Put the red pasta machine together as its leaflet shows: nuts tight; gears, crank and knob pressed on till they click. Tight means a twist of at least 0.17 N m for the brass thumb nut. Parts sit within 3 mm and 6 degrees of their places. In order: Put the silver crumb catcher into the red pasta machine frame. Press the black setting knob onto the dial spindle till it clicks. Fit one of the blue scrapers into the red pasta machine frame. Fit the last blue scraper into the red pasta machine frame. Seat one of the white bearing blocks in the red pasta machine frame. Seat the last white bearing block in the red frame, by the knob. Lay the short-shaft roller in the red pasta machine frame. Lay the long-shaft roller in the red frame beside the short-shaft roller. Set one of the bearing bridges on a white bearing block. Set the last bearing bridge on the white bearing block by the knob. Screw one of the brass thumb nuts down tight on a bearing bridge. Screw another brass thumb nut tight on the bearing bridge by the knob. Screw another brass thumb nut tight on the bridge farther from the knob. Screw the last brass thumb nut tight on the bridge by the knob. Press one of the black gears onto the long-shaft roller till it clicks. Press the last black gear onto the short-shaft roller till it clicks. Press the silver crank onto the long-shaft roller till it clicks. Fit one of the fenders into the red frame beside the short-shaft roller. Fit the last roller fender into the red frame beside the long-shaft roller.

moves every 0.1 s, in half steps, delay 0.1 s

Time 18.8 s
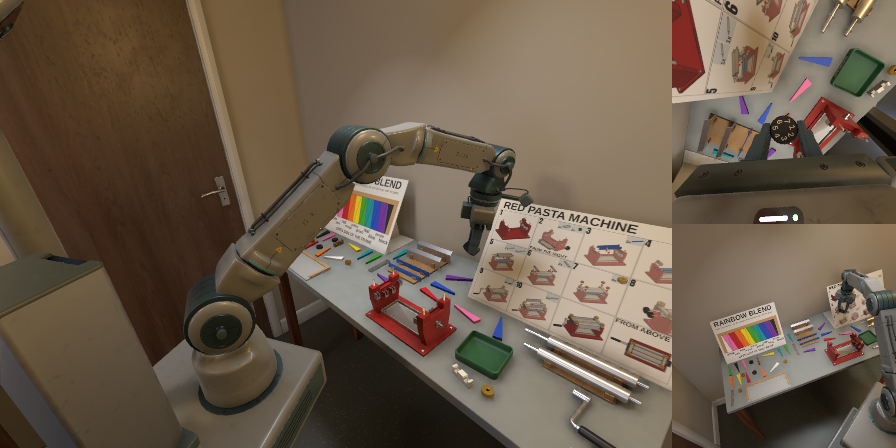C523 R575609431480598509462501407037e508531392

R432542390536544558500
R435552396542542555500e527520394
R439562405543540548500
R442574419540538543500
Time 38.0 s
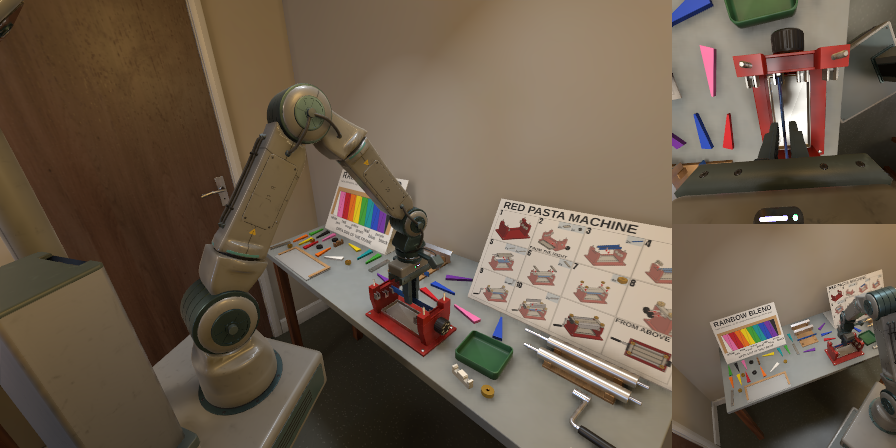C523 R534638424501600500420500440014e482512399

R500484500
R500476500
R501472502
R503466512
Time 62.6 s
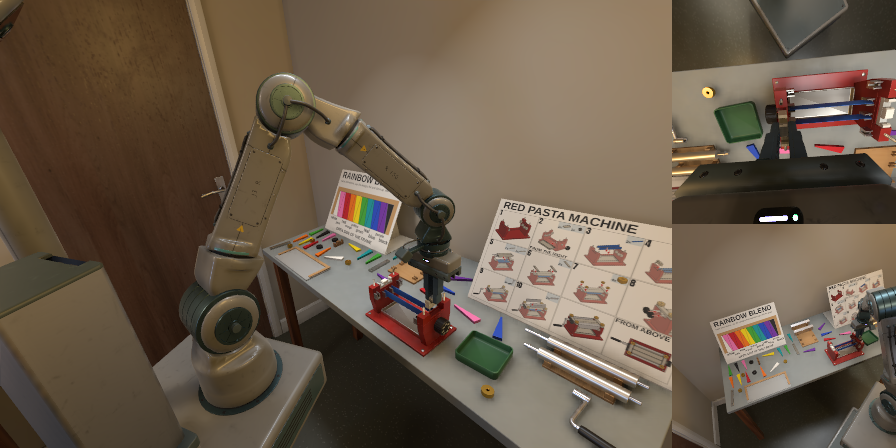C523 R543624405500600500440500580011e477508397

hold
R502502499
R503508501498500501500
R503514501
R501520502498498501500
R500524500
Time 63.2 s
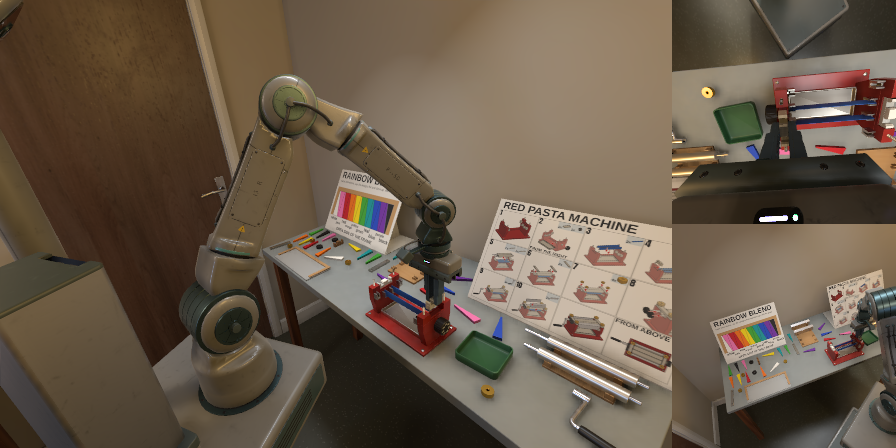C523 R544625405500600499440500580011e478509398

R500524500
R501520502
R501514502
hold
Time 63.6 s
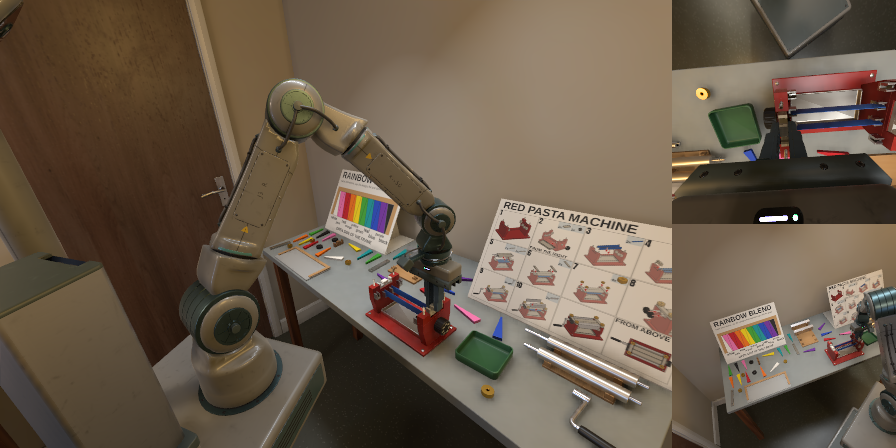C523 R544630405499600499440501580011e481511399

hold
hold
R503502501
R503504501
R503506501
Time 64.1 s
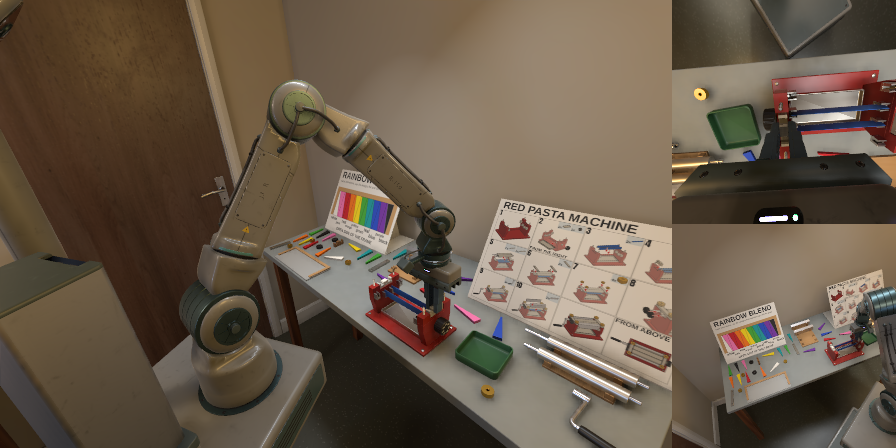C523 R544631405499600499440501580011e481511399

R501506502
hold
R501504502500500500511
hold
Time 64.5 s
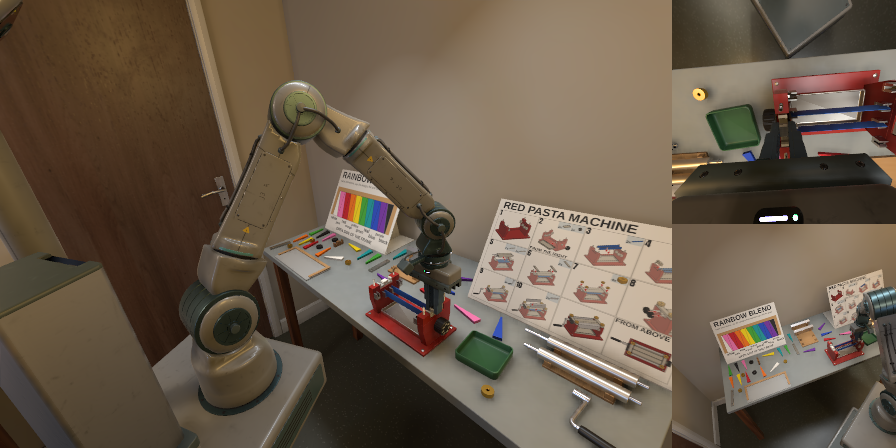C523 R544631405500600499440501580011e481511399

hold
hold
hold
hold
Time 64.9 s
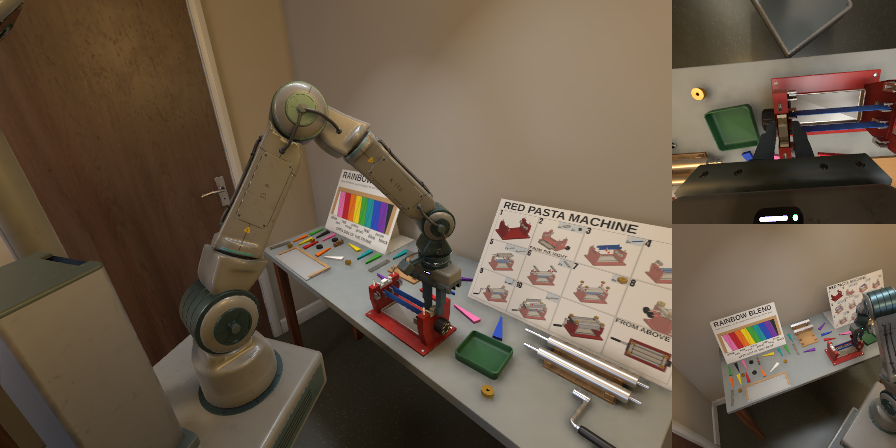C523 R544632405500600499440501580022e482512400

R500484500
R502470499500502500500
R510462493500508500500
R522466485500516500500
R554466470500538500500
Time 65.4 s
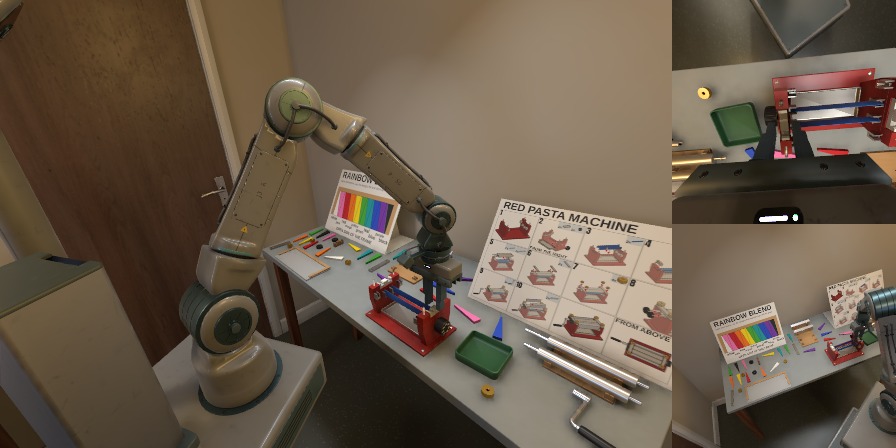C523 R544627405500600499441501581022e480510398

R585468451500562500500
R609480435500578500500
R618498431500584500517
R620512430499586498500
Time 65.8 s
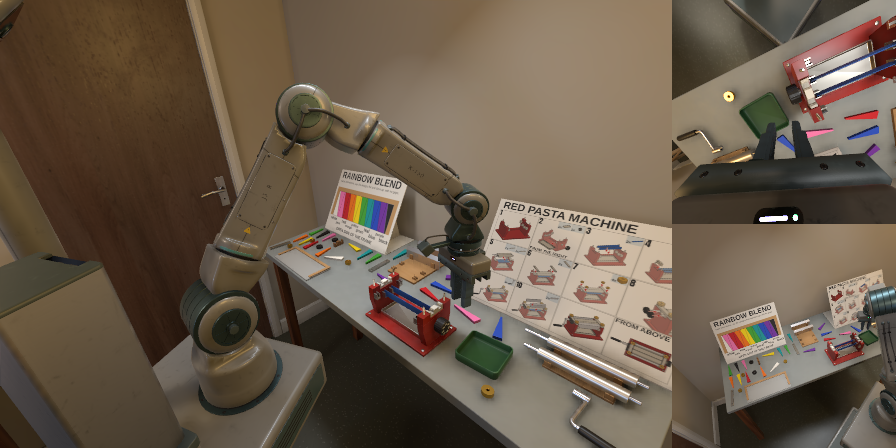C523 R560621396499600499476500597022e487514398

R619522428499586498500
R617530429501586497500
R616540432501584497500
R609554435499578498500
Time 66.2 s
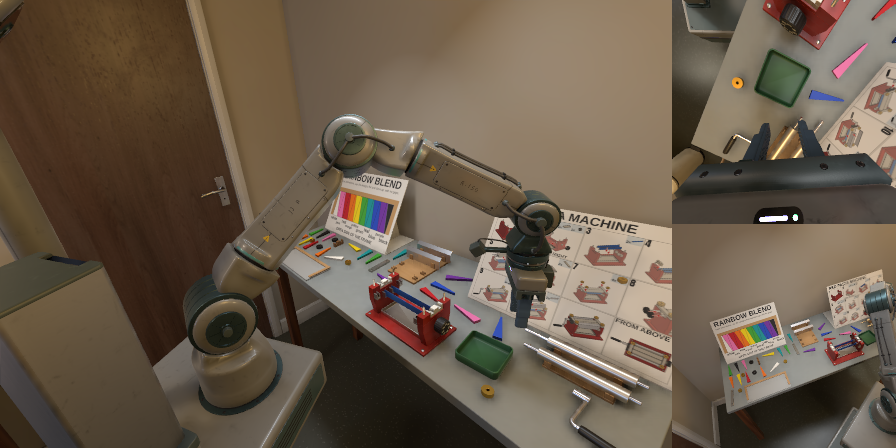C523 R584625382499600500536501593039e506531397

R597564443499570498500
R571562458499552498500
R545552474501532497500
R522530490501514497500
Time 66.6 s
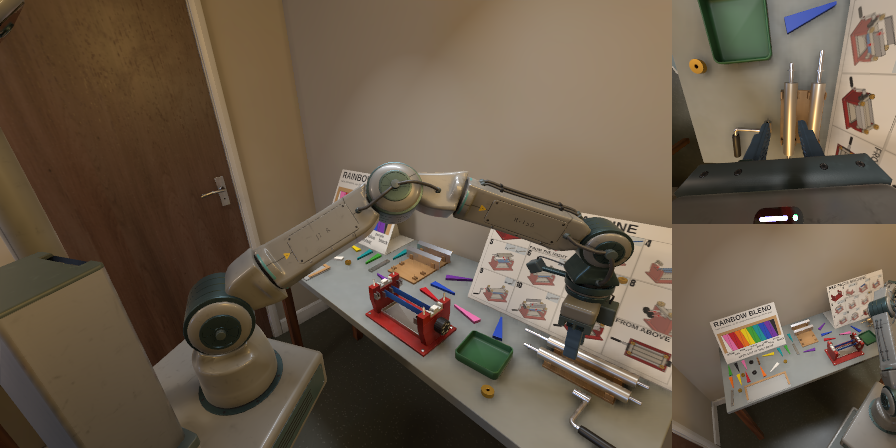C523 R604636370499600500576501565039e522553389

R508514498
R501502502
hold
hold
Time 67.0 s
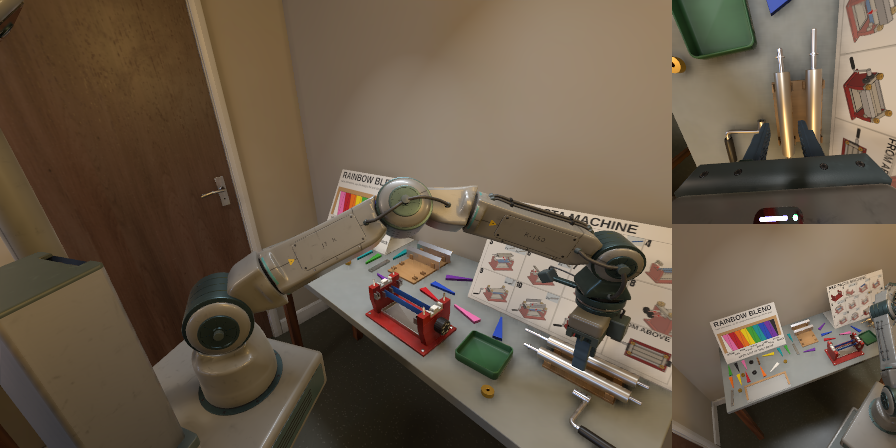C523 R606641369500600500580500560039e524557387

R500500500
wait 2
R500508500500502500500
R501518502
R504532503
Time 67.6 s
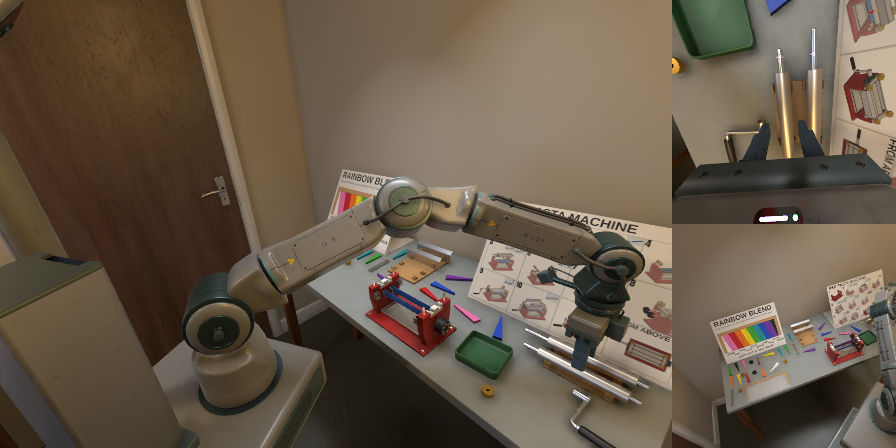C523 R606642369500600500580500560039e524557387

R504542503
R501540502
R498528501
R500514500
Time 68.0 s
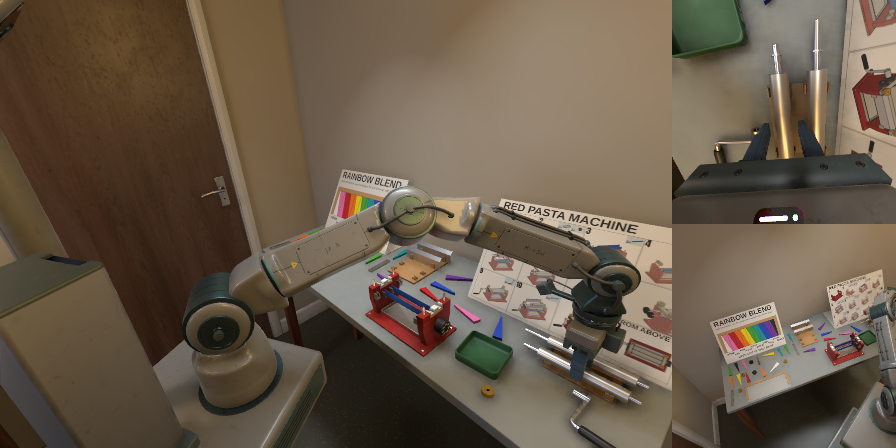C523 R607649370500600500580500560039e526562387

R500506500
hold
hold
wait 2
R500500500500502500461
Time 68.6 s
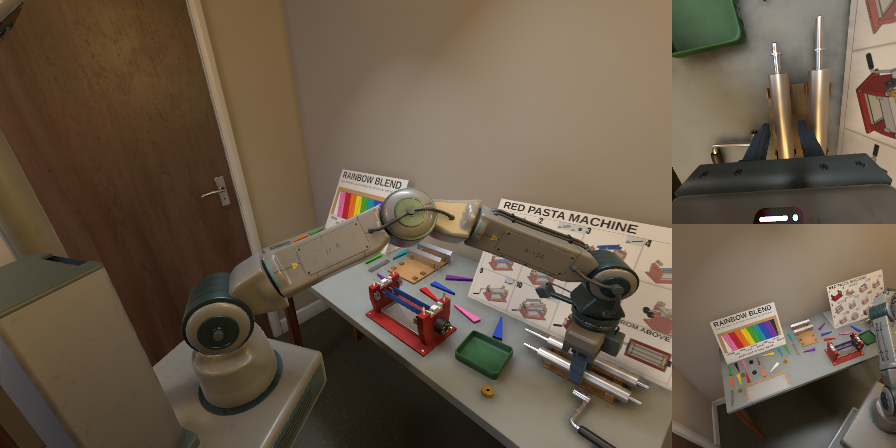C523 R607650370500600500580500560039e526563387

hold
hold
hold
R500492500e498498505
R500476500e494490507
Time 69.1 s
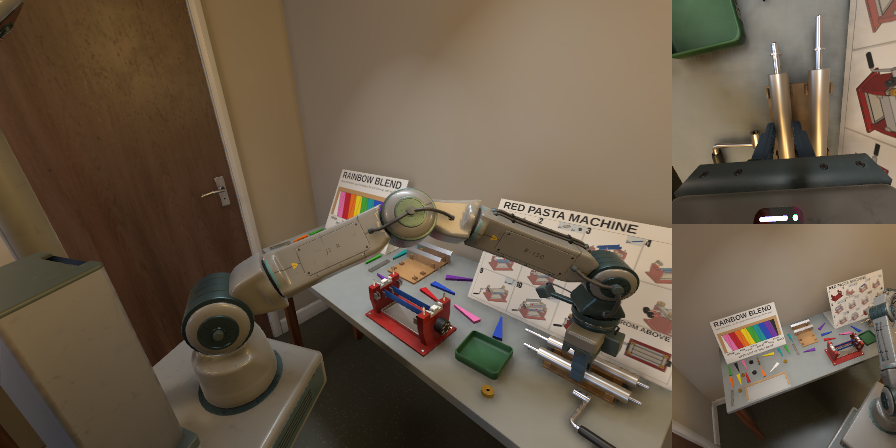C523 R607650370500600500581500559024e526563387

R497462504
R490454507
R471444518
R446424535
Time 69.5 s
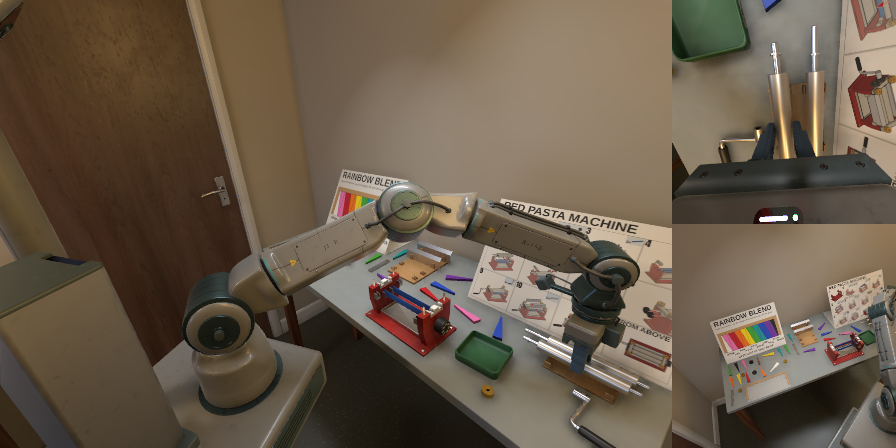C523 R606645370500600500581500559024e525559389

R421414553
R404420563
R396434569498498501500
R391440569e402412555
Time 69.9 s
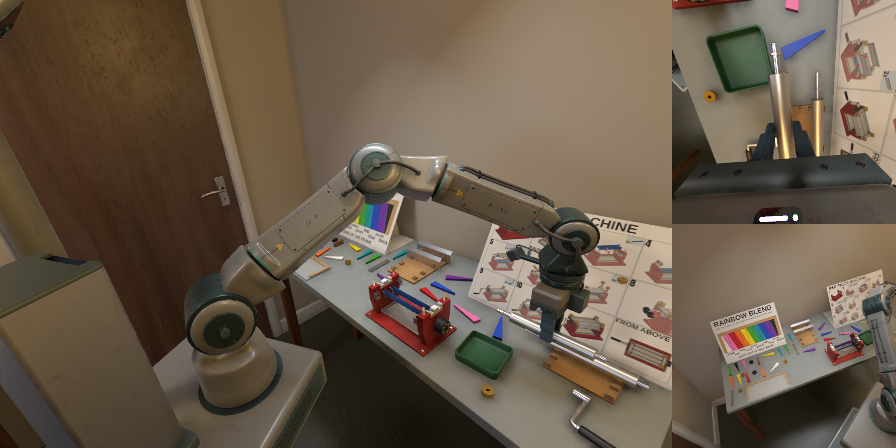C523 R592630379501600500581499559024e512540399

R388446573e399422548
R387454574e396428538
R385462575501500502500e396432527
R385468575
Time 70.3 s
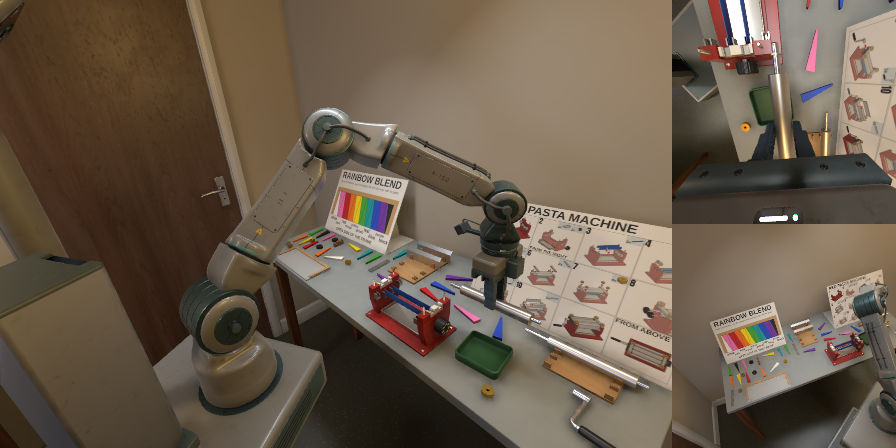C523 R572620392501600500580500560024e491523409

R383478575
R382488578
R388508573
R400532565
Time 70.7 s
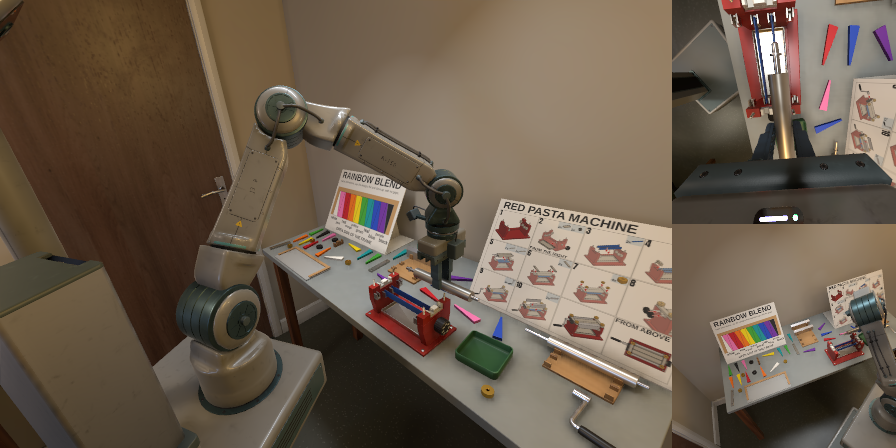C523 R549615407500600500580500560024e470511411

R424548549
R453546531
R480532514
R494514505
